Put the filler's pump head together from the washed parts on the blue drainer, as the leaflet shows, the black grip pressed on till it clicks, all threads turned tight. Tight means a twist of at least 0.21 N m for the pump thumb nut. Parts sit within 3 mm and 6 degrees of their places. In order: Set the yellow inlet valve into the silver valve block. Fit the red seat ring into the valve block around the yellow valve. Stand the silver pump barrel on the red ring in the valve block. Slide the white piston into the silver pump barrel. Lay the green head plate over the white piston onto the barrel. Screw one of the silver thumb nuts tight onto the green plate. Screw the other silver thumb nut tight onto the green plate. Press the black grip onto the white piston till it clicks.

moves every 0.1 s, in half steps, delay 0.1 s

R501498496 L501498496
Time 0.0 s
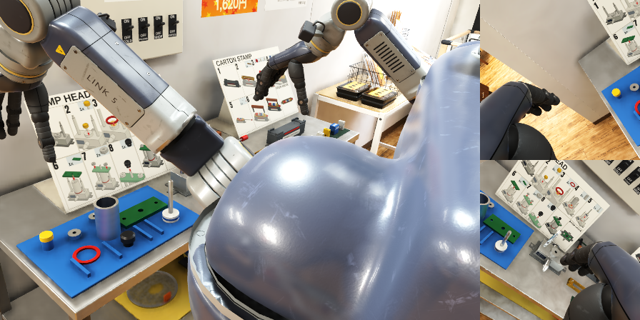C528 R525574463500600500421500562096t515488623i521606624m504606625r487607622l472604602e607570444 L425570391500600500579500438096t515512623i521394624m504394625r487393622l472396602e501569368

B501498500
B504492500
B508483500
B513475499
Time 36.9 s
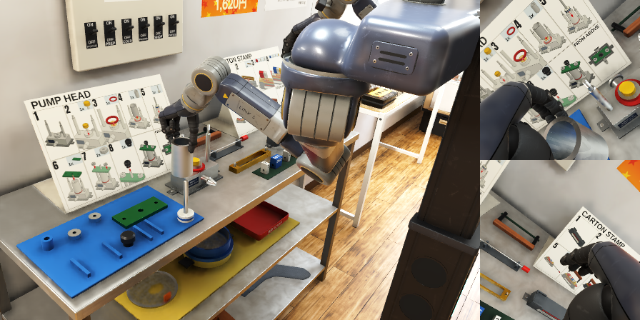C528 R549574566500600499422500563096t515488623i521606624m504606625r487607622l472604602e631570546 L471615495500600501572500431048t515488624i524424625m506424625r490457556l478459551e552600453

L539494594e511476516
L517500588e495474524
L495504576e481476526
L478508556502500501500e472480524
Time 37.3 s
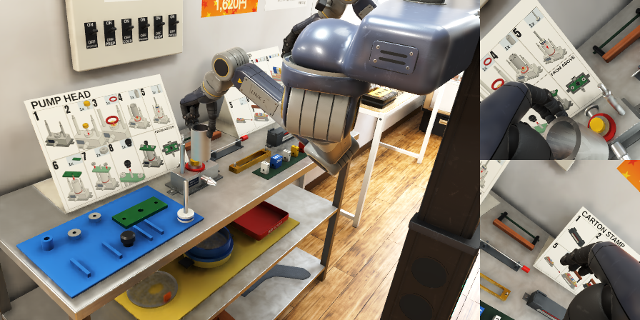C528 R549574566500600499422500563096t515488623i521606624m504606625r487607622l472604602e631570546 L479614516500600500572500430048t515488624i524424625m506424625r490457556l478459551e554595457

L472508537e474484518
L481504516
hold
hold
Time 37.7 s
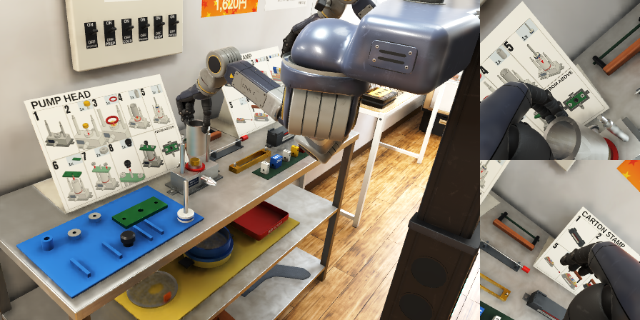C528 R549574566500600499422500563096t515488623i521606624m504606625r487607622l472604602e631570546 L475616526500600500572500430048t515488624i524424625m506424625r490457556l478459551e549591461

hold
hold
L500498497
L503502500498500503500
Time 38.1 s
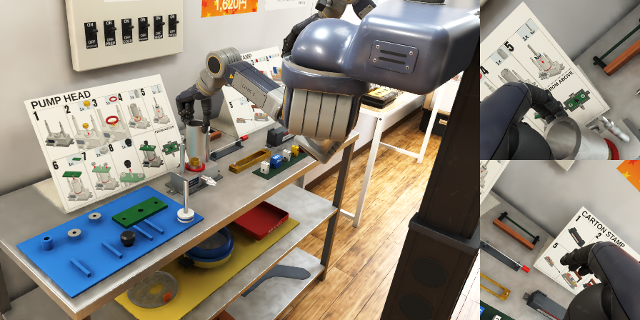C528 R549574566500600499422500563096t515488623i521606624m504606625r487607622l472604602e631570546 L475616526500600501572501430048t515488624i524424625m506424625r490457556l478459551e549592460

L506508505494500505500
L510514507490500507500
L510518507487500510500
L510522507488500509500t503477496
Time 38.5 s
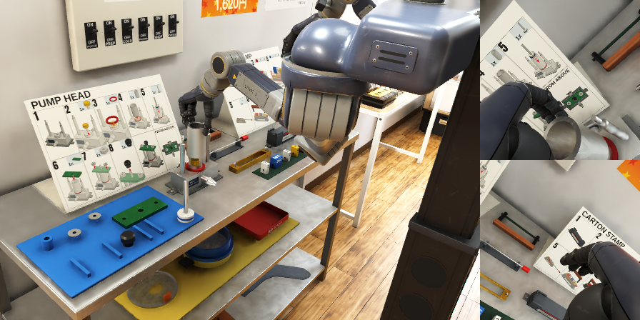C528 R549574566500600499422500563096t515488623i521606624m504606625r487607622l472604602e631570546 L476619527495600495572500430048t515488624i524424625m506424625r490457556l478459551e549592460

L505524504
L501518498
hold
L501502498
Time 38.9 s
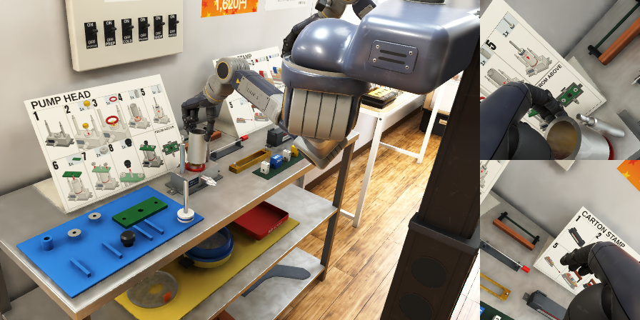C528 R549574566500600499422500563096t515488623i521606624m504606625r487607622l472604602e631570546 L477624528493599491572499430048t517488624i524424625m506424625r490457556l478459551e549594459

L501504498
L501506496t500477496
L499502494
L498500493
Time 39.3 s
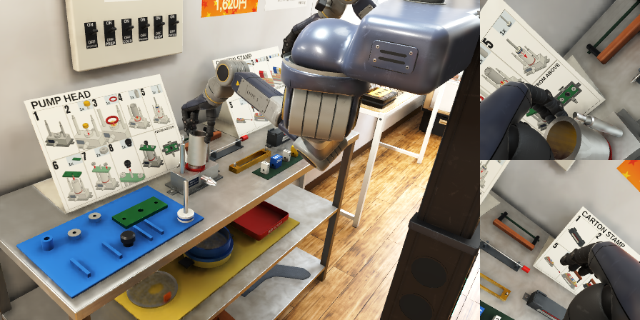C528 R549574566500600499422500563096t515488623i521606624m504606625r487607622l472604602e631570546 L477625528493599491572499430048t516488624i524424625m506424625r490457556l478459551e549595458

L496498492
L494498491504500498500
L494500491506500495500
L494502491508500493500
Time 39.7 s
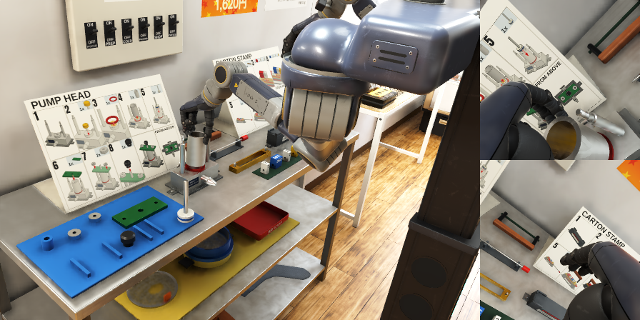C528 R549574566500600499422500563096t515488623i521606624m504606625r487607622l472604602e631570546 L476626527494600493572499430048t516488624i524424625m506424625r490457556l478459551e549596458

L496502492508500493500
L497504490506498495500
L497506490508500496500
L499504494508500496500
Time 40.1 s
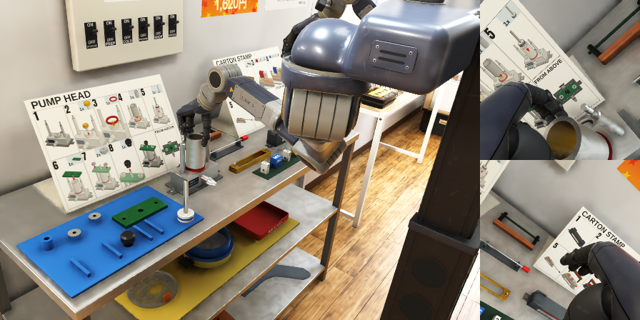C528 R549574566500600499422500563096t515488623i521606624m504606625r487607622l472604602e631570546 L475627526498600498572500431048t516488624i524424625m506424625r490457556l478459551e549596457

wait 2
L500498497
hold
Lt500488499i500506499m500506499
Lt500499500i500501500m500501500
Lt500501500i500498500m500499500
Lt500502500i500497500m500497500
L501500496t500503500i500496500m500496500
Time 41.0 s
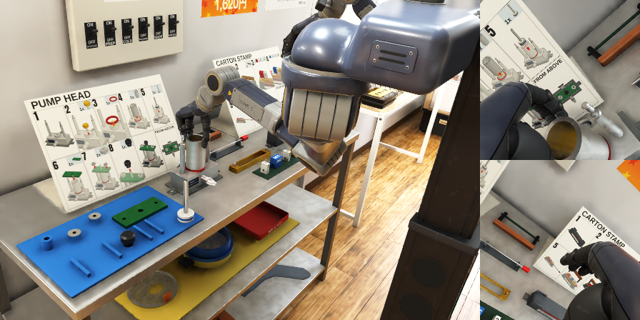C528 R549574566500600499422500563096t515488623i521606624m504606625r487607622l472604602e631570546 L475628526500600500572501431052t516490624i524423625m506423626r490457556l478459551e549597457

Lt500504500i500494500m500493500r500501502l500501501
Lt500502500r500503503l500501504
Lt499499500r500501505l500501503
Li500498500r500501503l501501506
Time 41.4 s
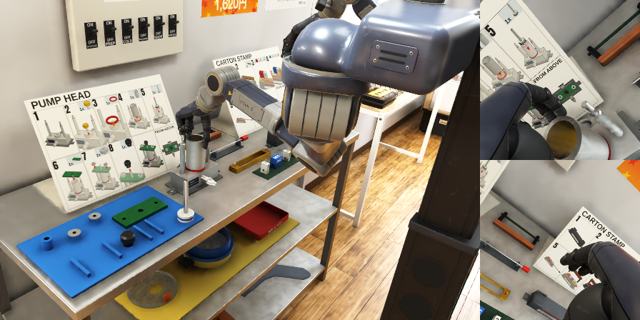C528 R549574566500600499422500563096t515488623i521606624m504606625r487607622l472604602e631570546 L475628526500600500572501431061t516493625i524417625m506416626r490459558l478460553e549597456

Lr499499505l501501504
Lr500501505l501501504
Lr500501505l500500502
Ll500500501
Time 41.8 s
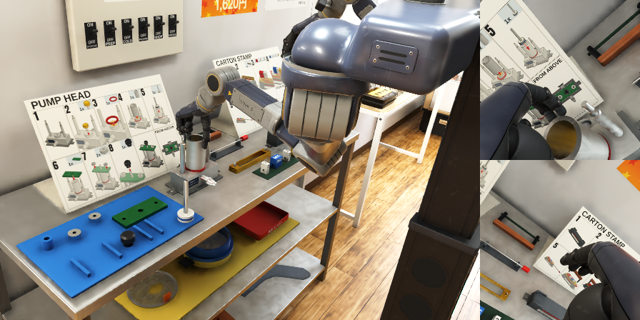C528 R549574566500600499422500563096t515488623i521606624m504606625r487607622l472604602e631570546 L475628526500600500572501431061t515491624i524416625m506415626r490459564l479461559e549597456

L501484496t500492500i500508500m500509500e503488510
L502458491t500488500i500512500m500512500
L503440480t500489500i500512500m500512500
L502438461t501493499i499504500m500504499
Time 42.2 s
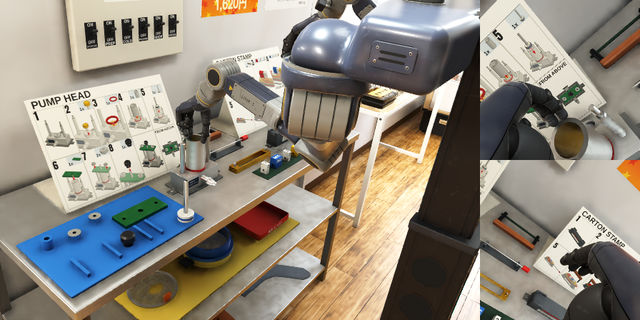C528 R549574566500600499422500563096t515488623i521606624m504606625r487607622l472604602e631570546 L475622525500600501572501431044t515483625i524424626m506424626r490460566l479461559e549595458

L501448441t501492498i499504499m500504498r500500498l500500499
L503466420t500499500i500501500m500501500r499500500l500500501e517506490
L502486404t500494499i500505499m500504499r500500499l501500500
L504504398t501483496i499510498m500509498r500499498l501500498
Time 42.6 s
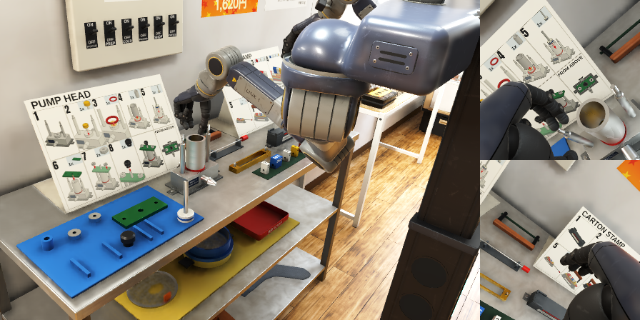C528 R549574566500600499422500563096t515488623i521606624m504606625r487607622l472604602e631570546 L475613508499600501572501431032t515477624i524429625m506429625r490460566l479461559e553597456

L505518396498500499500t500497500i500502500m500501500r500500501l501500500
L503528400t499506501i500496501m500497501r500500501l500500501
L502530407t499512503m500494502e507536458
L501530418e507530460
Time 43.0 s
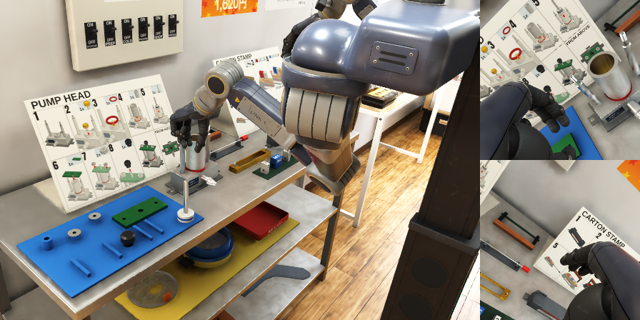C528 R549574566500600499422500563096t515488623i521606624m504606625r487607622l472604602e631570546 L476617489499600501572501431028t515473623i523431625m506431625r490460566l479461559e555604448

L500526433
L501522446
L500514463
L500506483
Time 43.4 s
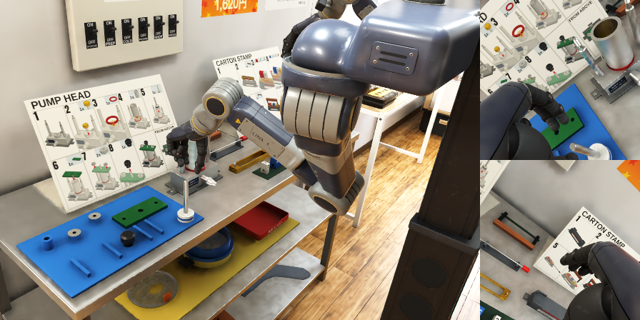C528 R549574566500600499422500563096t515488623i521606624m504606625r487607622l472604602e631570546 L476622475500600500572501431034t515478625i523429625m506429625r490460566l479461560e556610439

hold
hold
hold
L494516498t500493500i500505500m500505500
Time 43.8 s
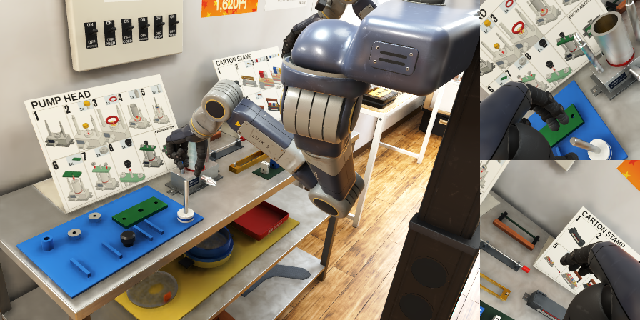C528 R549574566500600499422500563096t515488623i521606624m504606625r487607622l472604602e631570546 L476623475500600500572500431034t515478625i523429625m506429625r490460566l479461560e556611438

L488534499
L490542497t500493500i500505500m500505500
L494540498t500494500i500505500m500505500
L498530499t500495500i500505500m500505500
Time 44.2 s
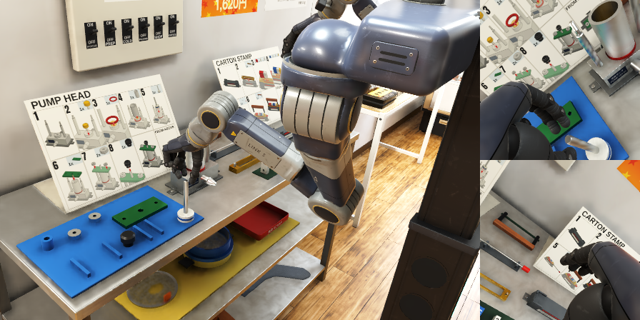C528 R549574566500600499422500563096t515488623i521606624m504606625r487607622l472604602e631570546 L474631475500600500572500431021t515470625i523435625m506435625r490460566l479461560e556614433

L500520497t500495500i500505500m500505500e504502491
L501512496t500495500i500505500m500505500
Lt500495500i500505500m500505500
Lt500495500i500505500m500505500
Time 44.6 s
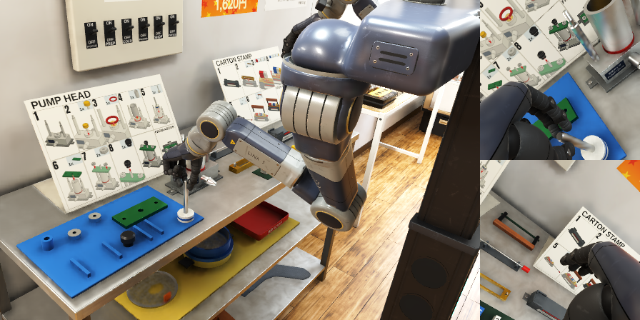C528 R549574566500600499422500563096t515488623i521606624m504606625r487607622l472604602e631570546 L474634475500600500572500431010t515465625i523440626m506440625r490460566l479461560e557615431

L501498498t500495500i500505500m500505500
Lt500499500i500501500m500506500
Lt500494498i500502499m500502499
Lt501489496i499504498m499503497r500500498l500500498
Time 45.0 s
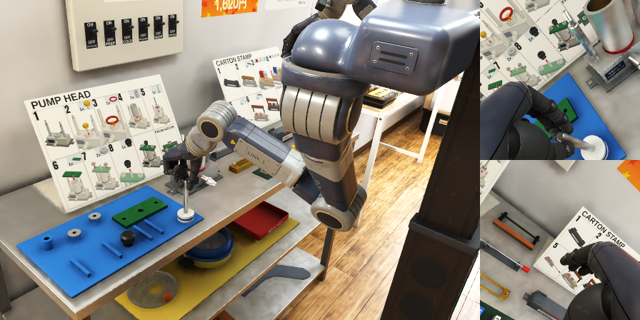C528 R549574566500600499422500563096t515488623i521606624m504606625r487607622l472604602e631570546 L474634475500600500572500431006t515464626i524443626m507445626r490460566l479461560e557615431

Lt501487496i499505498r500500497
Lt501490496l501500497
Lt501491497i499506498m500504498r500500497
L500496497r500500497l501499498
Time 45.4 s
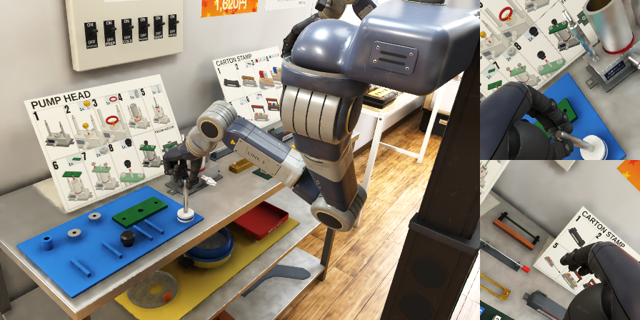C528 R549574566500600499422500563096t515488623i521606624m504606625r487607622l472604602e631570546 L474634475500600500572500431003t515461624i524443626m506444625r490460563l479461557e557615431

L500482500t501491497l501500498
L504466505499502502500r500500497l500500498
L511450518t501490497i498507498l500500498
L516436535496500502500m500505498r500499497l500500498
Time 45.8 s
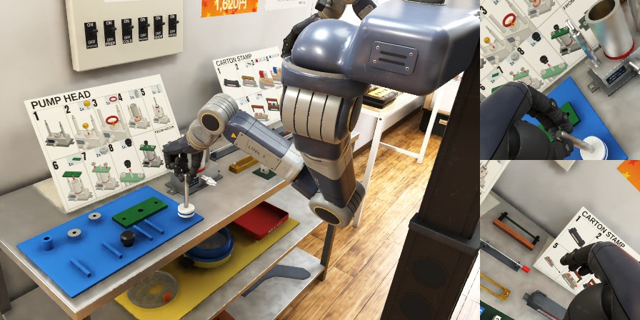C528 R549574566500600499422500563096t515488623i521606624m504606625r487607622l472604602e631570546 L475629476499600499571500430003t515461624i524443626m506444625r490460560l479460555e556614434

L522430551494500505500t501488496i498507497l500499498
L524428565492500507500i498508497r500499498l500499498e511450558
L523430572492500507500e511444558
L521434576492500507500r499499499l500499499
